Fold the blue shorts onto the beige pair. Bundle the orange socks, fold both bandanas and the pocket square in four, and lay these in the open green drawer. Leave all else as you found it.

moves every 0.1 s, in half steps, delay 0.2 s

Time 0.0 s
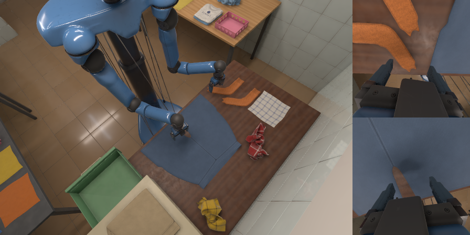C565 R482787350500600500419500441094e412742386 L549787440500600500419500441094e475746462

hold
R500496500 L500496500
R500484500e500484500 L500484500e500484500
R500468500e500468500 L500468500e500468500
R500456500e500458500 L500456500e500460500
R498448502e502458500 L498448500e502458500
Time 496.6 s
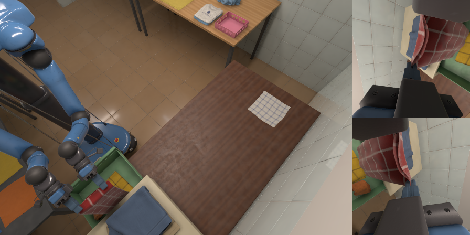C565 R376712239560556443539417460002e285726305 L400712262556556439461583540002e341725358

R475512522504500504500 L477512522504500504500
R470518528504500506500 L472518526504500506500
R470520528504500504500 L470520530504500506500
R470522530504500504500 L472520530504500504500
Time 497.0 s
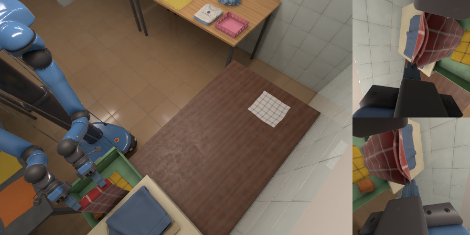C565 R372715243559559445541419458002e282728307 L396715267554559440458581542002e339727361

R472522530504500506500 L472522530504500504500
R472522528506500506500 L470522528504500506500
R472522528506500506500 L472522528506500506500
R470524528506500506500 L472524528506500506500
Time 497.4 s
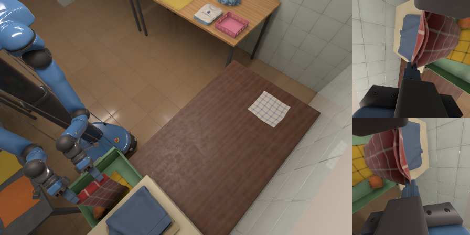C565 R365719249557563447544422455002e277732311 L390719273552563442456578544002e335731366

R472526528506500506500 L472524528506500506500
R472526528506500506500 L472526528506502506500
R472524528504500506500 L472526528506500506500
R474526528504500506500 L472526528504500506500
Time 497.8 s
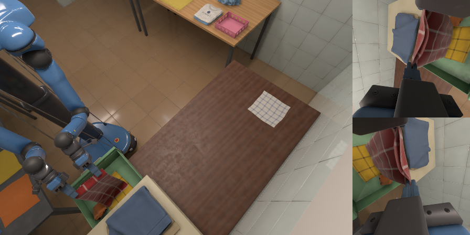C565 R359725255555567450547426452002e271734315 L383725279549567445453574548002e332734372

R474528526504500506500 L474528528504500506500
R474528526506500506500 L476530526506500506500
R476530526506500506500 L476530526506500506500
R476532526507498508500 L476530524507500508500
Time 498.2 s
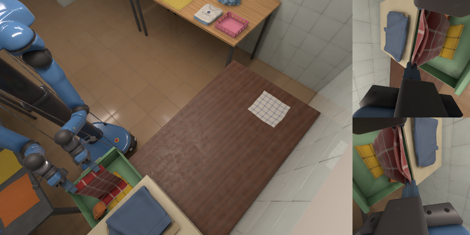C565 R353731261552571452550430449002e266737318 L378731285546571447450570551002e329736377

R476534524507498508500 L476534524507500508500
R477534522507500508500 L478534524507500508500
R477536522509500507500 L477534522506500506500
R479536521506500506500 L477536522506500506500
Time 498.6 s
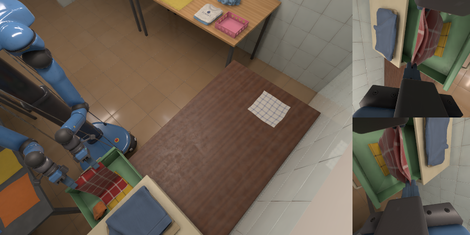C565 R348738267548576456554435446002e260739321 L372738291543576451446565554002e327738383

R479536521506500506500 L479536521506500506500
R479536521507500508500 L479538521507500508500
R481538519506500506500 L481538519507500508500
R481540519506500506500 L481538519506500506500
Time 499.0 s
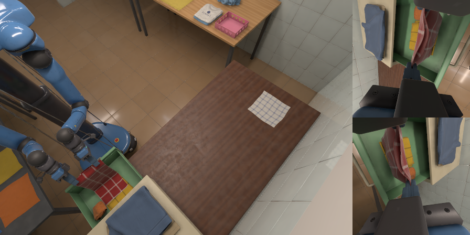C565 R344746271545580460557440443002e255740324 L368747295539580455444560557002e325739388

R481538519506500506500 L481538517506500506500
R481536519504500506500 L481538517506500506500
R485530515504500504500 L485530515504500504500
R491522511504500504500 L491520511
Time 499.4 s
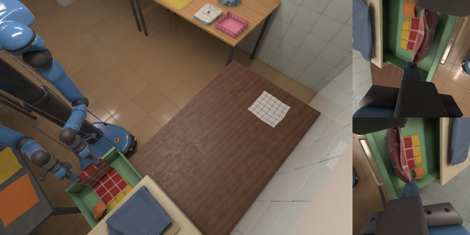C565 R340755276541584464559445441002e250741327 L364755299536584459441555560002e323740393

R494510504 L494510506502500502500
L498504502
hold
hold
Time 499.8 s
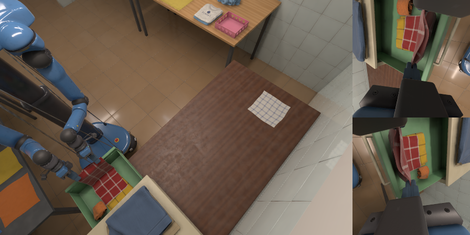C565 R338758277540585465560447440002e248741328 L362758301535585460440553560002e323740395

hold
hold
hold
hold
hold
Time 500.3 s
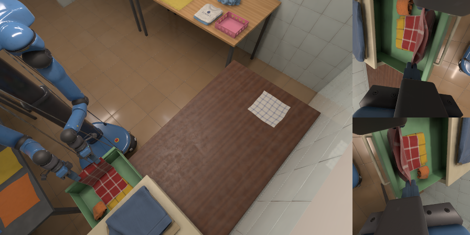C565 R338758277540585465560447440002e248741328 L362758301535585460440553560002e323740395

R506502496 L506500494
R511504489 L511502489500500502500
R517508483502500502500 L517506483502500504500
R523510478504500504500 L522510476504500504500
R524512474504500504500 L524512474
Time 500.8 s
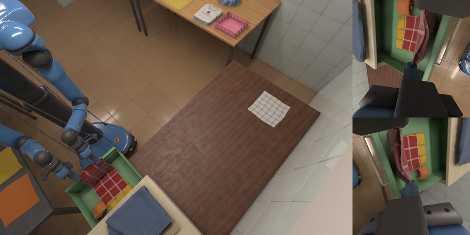C565 R340759275540585465560447439002e251740326 L364758299534585460440552561002e324740392

R522514474502500504500 L522514476502500502500
R523514478502500504500 L521514479504500504500
R521514481504500504500 L521514479504500504500
R521516479504500504500 L521516479502500504500
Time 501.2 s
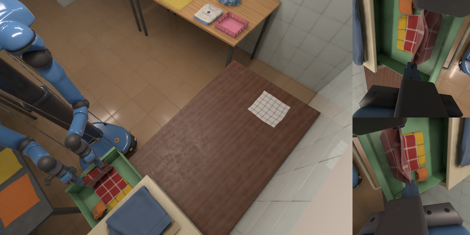C565 R345762270537587468561451438002e257739322 L369762294532587462439549562002e326739386

R520518477502502504500 L521518479502500504500
R521520479502502504500 L521520479504500504500
R519520481504500504500 L519520479504500504500
R517522481 L519522481
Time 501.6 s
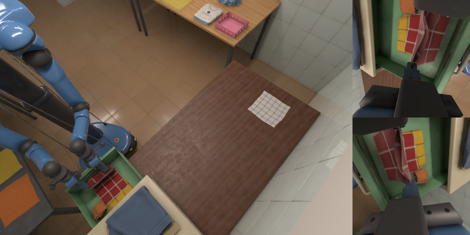C565 R350766265534589470562454436002e263738319 L374765289529589465437546563002e330737380

R517524483502500502500 L517524483502500502500
R517524483502500504500 L515526485504500504500
R515526483504500504500 L515524483
R515528483 L515526483502500504500
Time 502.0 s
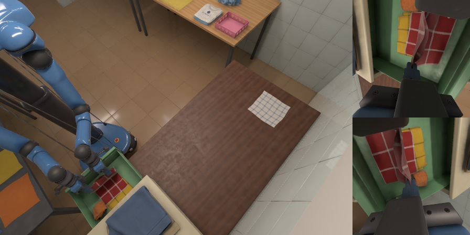C565 R354771261532590472563457435002e268736316 L378771285527590467436543564002e332735375

R515528485502500504500 L515528483502500504500
R515526485504500504500 L515528485504500504500
R513528487504500504500 L515528487
R513530487 L513530487502500502500
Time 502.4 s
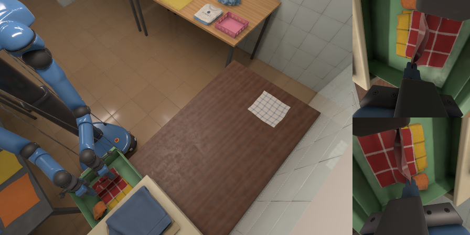C565 R357777257530592474564461434002e272734312 L381777281525592469435539565002e335733371

R513530487502500502500 L511530487502502502500
R513528487502500502500 L511530487502502504500
R511530489502500502500 L511530489502500504500
R509532489502500502500 L511530491
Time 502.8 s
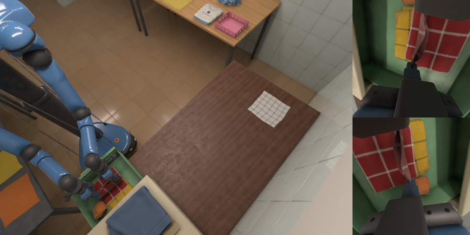C565 R360784254528593476565464433002e276732309 L384784278523593471435536567002e338731367

R507532491 L509530491
R506526494 L506526494502500500500
R504518498 L502518498
L500508498
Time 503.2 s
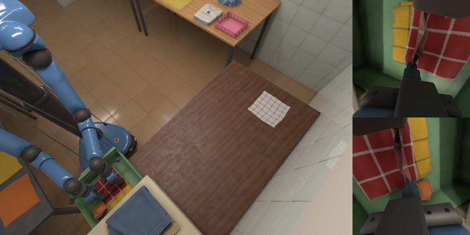C565 R362791252527594478566465433002e279730307 L386791276522594472434535567002e340729363

L500502500
hold
R500500500
hold
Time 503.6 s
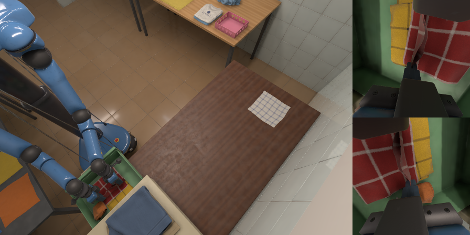C565 R363793252527594477566465433002e279730307 L387793275522594473435535567002e340728363

hold
R496500502502500502500 L496502504
R492502507 L495504508500498502500
R490504507 L493504509
R493504509 L492504507
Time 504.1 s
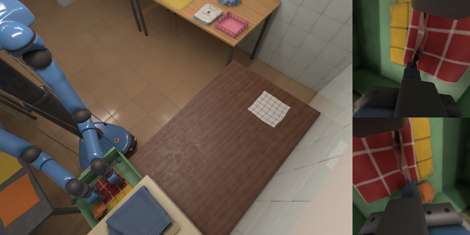C565 R362793252526594478566466433002e279730307 L386793276521594473434534567002e339729364

R494502506 L492504507
R496502504500500502510 L496502504500500500510
R500500498 L502500500
R506496494500500500522 L506496494500500500522
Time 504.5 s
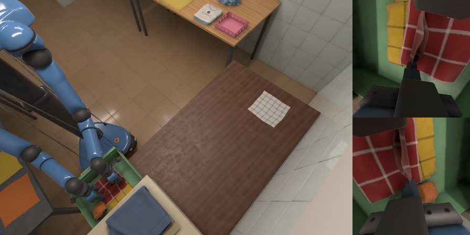C565 R360794253526594478566466433002e278730308 L385794277521594473434534567002e338730365

R509494491 L509494491
R509494491500500500514 L509496491500500500530
R507496491 L507496491
R506496494 L506494494
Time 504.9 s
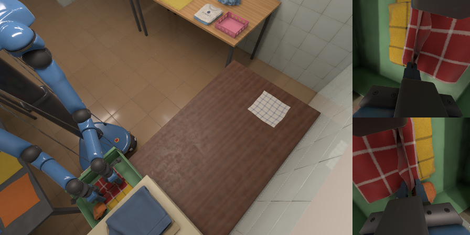C565 R362793252526594478566466433031e280729307 L386793276521594473434534567002e340728363

L504496498
R502496500 L500496500
R500490500 L500490500
R500480500 L500482500
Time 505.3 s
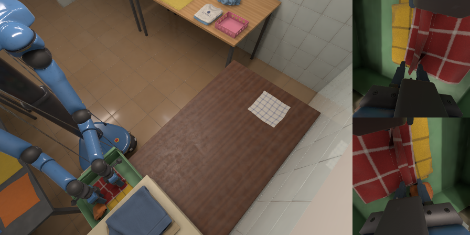C565 R363793251526594478566466433031e281728306 L387792275521594473434534567032e340728362

R500472500 L500472500
R502464500 L500464500
R500456500 L500456502
R498448502 L498448502
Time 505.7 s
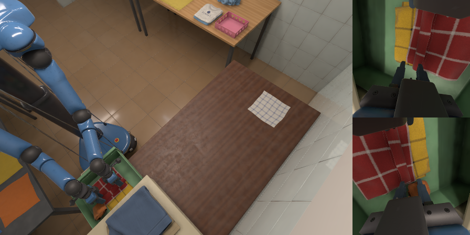C565 R363787251526594478566466433031e280729306 L387787275521594473434534567032e340728363

R494440504496500496500 L494440504496500496500
R491434509493500492500 L491434509491500493500
R485432515491500491500 L485430515491500491500
R481430519489500491500 L481432519491500489500
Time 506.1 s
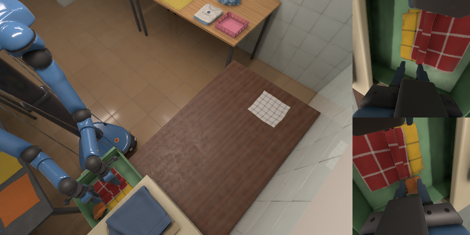C565 R362774252529593476565463434031e278730308 L386774276524592470435538565032e338730365

R478434524489500491500 L478434524489500489500
R476438524491500491500 L476438526489500491500
R476448524491500493500 L478448524491500493500
R479460521493500492500 L479460521496500494500
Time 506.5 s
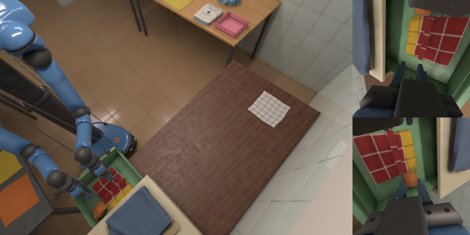C565 R357759256535588469562453437031e272734313 L382759281531588463438548562032e334734372

R485472517496500494500 L483472515496500496500
R491482509 L489482509496500496500
R494490504498500498500 L496492506
L500498502
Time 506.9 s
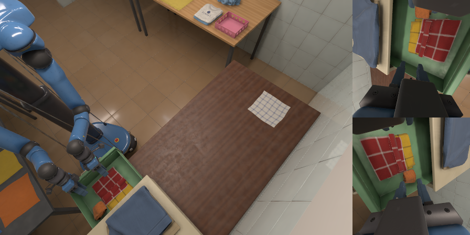C565 R354752260539585466560448439031e268736316 L378752284534585459440553560032e331735376

hold
hold
hold
R504512498502500502508 L502510498502500502508
R508524495504500504500 L506522494504500504500
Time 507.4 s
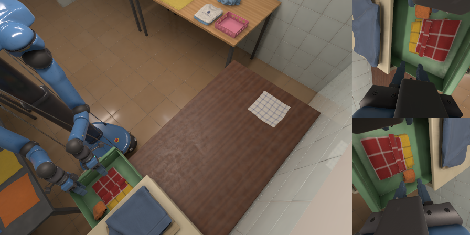C565 R354752260539585465560447439031e267736316 L378752285534585459440553560032e331736376

R511536491506500506500 L509536489506500506500
R515546489509500507500 L509548487509500507500
R515552491509500509500 L509552487509500509500
R514552493509500509500 L509550489509500509500
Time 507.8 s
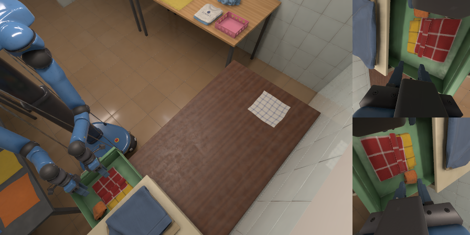C565 R355758259537587468561452437040e270735314 L379758283532587463438549562040e333734374

R512552493509500509500 L507552491511500509500
R510554493509500509500 L506552494511500509500
R508554495509500507500 L506552494509500507500
R504554498506500506500 L506552496506500506500
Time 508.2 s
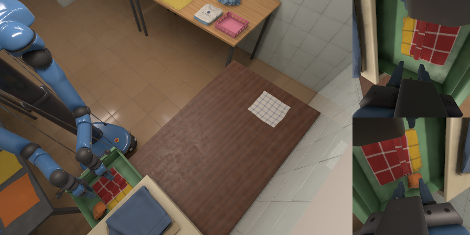C565 R359770257530592474564461434039e274733311 L381770281525592470435539565040e335732370

R504552498504500504500 L504554496
R504554498 L502554496
R502552496 L502552498
R502550498 L502550498
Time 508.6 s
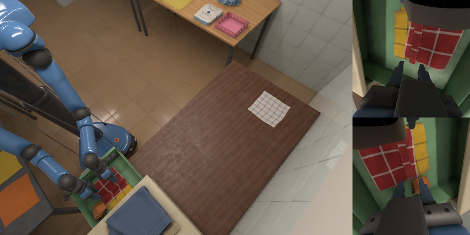C565 R360782256526594479566467433039e276732310 L382782279522594474434534567040e337731368

R502542498 L502542498
R500530500 L500530500
R500514500 L500514502
hold
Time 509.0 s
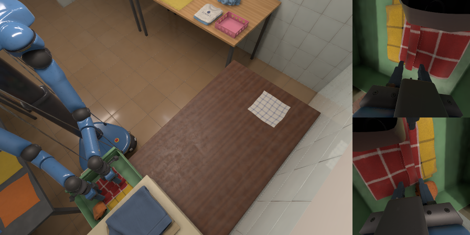C565 R360793256526594479566466433039e277731309 L383792279522594473434534567040e337731367

hold
hold
R502504498 L502506496
R504510494 L506512494500502502500
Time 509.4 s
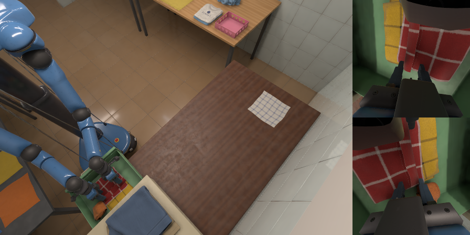C565 R360794256526594478566466433039e277731310 L383793279522594473434534567040e337731367

R505512492 L508514493
R506514494 L508514493
R507510491498500498500 L507510491
R509506489 L509506489
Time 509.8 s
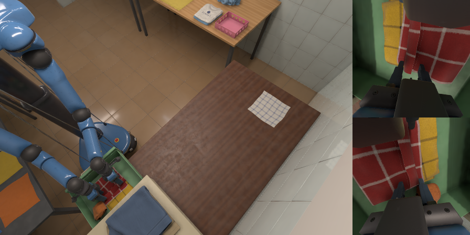C565 R361796254526594478566466433039e278730308 L384796278521594473434534567040e338730365

R511504489500500500500 L511504489
R513502487 L513502489
R513500487 L513500487
R513498487 L513500487
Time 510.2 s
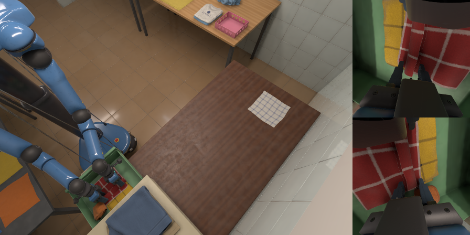C565 R363798252526594478566466433040e281728306 L386798275521594473434534567040e340727362

R513496487 L513498487
R513494487 L511496487
R511496489 L511494485
R513494489 L513496487
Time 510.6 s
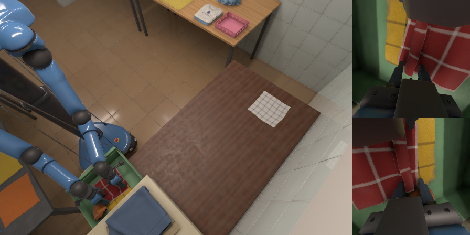C565 R366797249526594478566466433040e285725303 L389797273521594473434534567040e343724358

R513494487 L513494487
R513494487 L511494487
R511496487 L513496487
R511496487 L513496489
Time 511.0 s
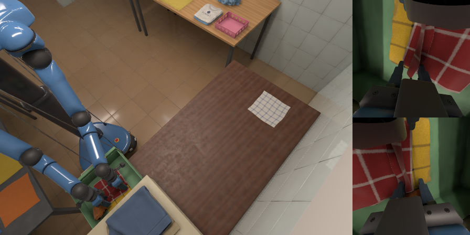C565 R369796246526594478566466433040e288722301 L392797270521594473434534567040e345721354

R511496489 L511494489
R511494489 L511494489
R509492489 L511494489
R507490491 L507490491
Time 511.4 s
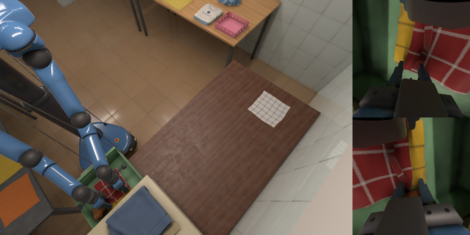C565 R372796244526594478566466433040e292719298 L394796267521594473434534567040e348717351

R506486496 L504484496
R502478498 L502478498
R500468502 L498470502
R496466504 L498466502
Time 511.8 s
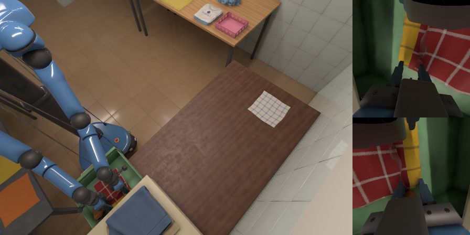C565 R373793242526594478566466433039e293717297 L396793265521594473434534567040e348716350

R496478502 L498478502
L498492502
R500500500
hold
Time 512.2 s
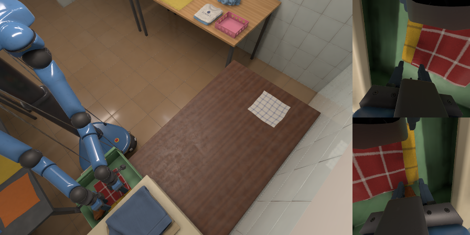C565 R373787243527594478566466433039e291719298 L396788266521594473434534567040e347718351

R500498500 L500498500
R496484500498500498500 L498484502498500498500
R492468501 L496468504498500496500
R484450507498498498500 L493450509496498496500
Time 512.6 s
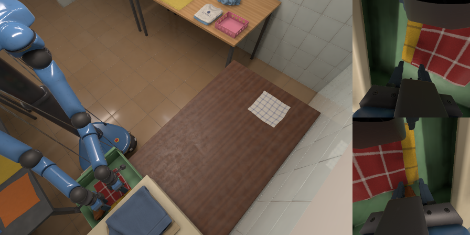C565 R373787242527594478566466433039e291720299 L396787266521594473434534567040e347719352

R481436513496498496500 L489436515496498496500
R479434519494500494500 L483432521496500494500
R480436523494500494500 L482434523493500492500
R478438528494500494500 L478438528494500494500
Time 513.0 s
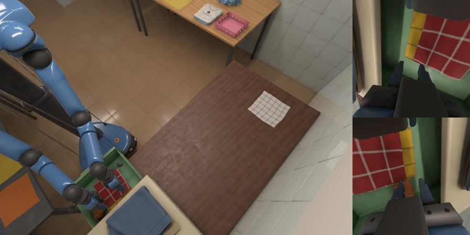C565 R370776244529592475565462435039e285725303 L394776268524592470435538566040e343724358

R476440532494500494500 L474442530494500494500
R472446534493500492500 L472446534493500492500
R466450532493500492500 L471450538493500492500
R456454529493500492500 L469454542493500492500
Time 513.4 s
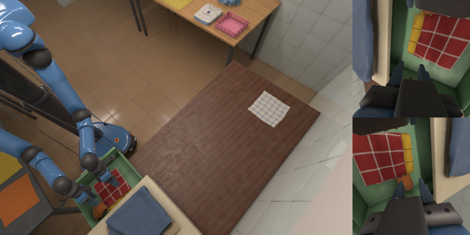C565 R365762251534589471563455437039e278731309 L389762274529589465437545563040e338730366

R452460525493500492500 L469462542493500492500
R457472519494500494500 L474472536494500494500
R469484512496500496500 L482484527496500496500
R484494507 L491494515
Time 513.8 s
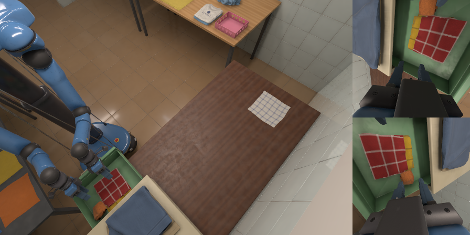C565 R355753257539586466560448439039e269735314 L382753283534585461440552561040e333735375

hold
hold
R500500498 L500500498
hold
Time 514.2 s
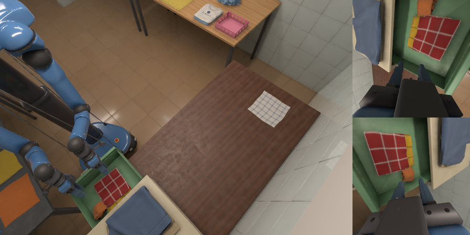C565 R352751258540585465560447440039e267736316 L380751286535585460440553560040e332736377

B500502500
B502508500
B504517500
B506526501
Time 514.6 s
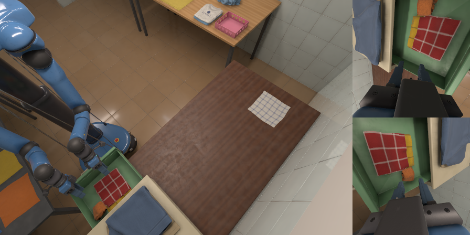C565 R352751258540585465560447440039e268736316 L381751286535585460440553560040e333736377

B508534501
B511541501
B512548501
R502500502 B513554502
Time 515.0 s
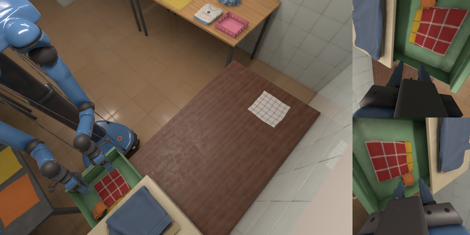C565 R363751264540585465560447440039e281736323 L392751293535585460440553560040e345736384

B514558502
B515561501
B515565501
B516567502
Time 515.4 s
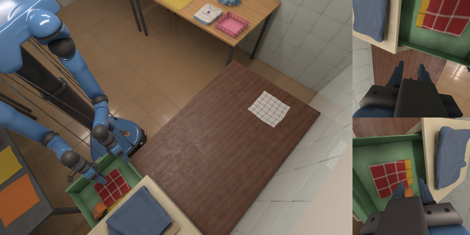C565 R386751277540585465560447440039e303736336 L414751306535585460440553560040e368736398

B516567502
B516566502
B516564502
B515562502
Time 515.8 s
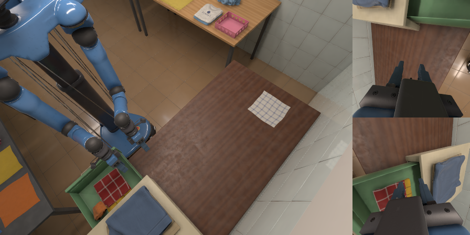C565 R413751294540585465561447441039e330736352 L441751322535585460440553559040e394736414

B514558501
B513552501
B511546501
B509540501
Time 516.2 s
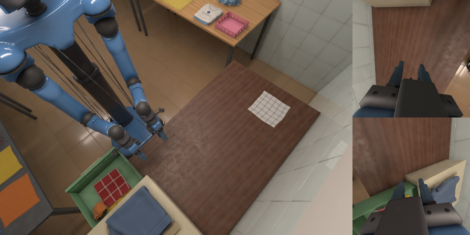C565 R437751308540585466561447441039e353736365 L465751336535585460439553559040e417736427

B508532501
B506524501
B504515500
B502507500
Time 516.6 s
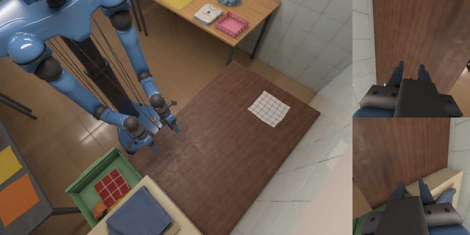C565 R452751317540585466561447441039e366736373 L480751346535585460439553559040e430736435

B502504501
B504508502
B509515503
B513522504
